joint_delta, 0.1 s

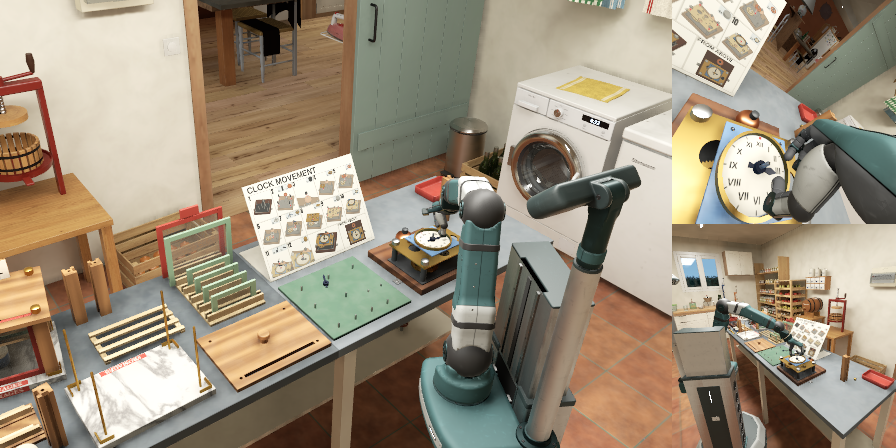R joints 99 12 106 24 -8, -20 -547 136, -9 0 -100, -5 -100 1, 16, tips 17 25 107, 17 69 108, 6 44 75. Torso joints 471. Base. Camera 537 1051 1186, -12 -84 -53, -99 12 3

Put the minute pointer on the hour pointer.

R517501494511561501t500500500i500500500m500500499 B500500500
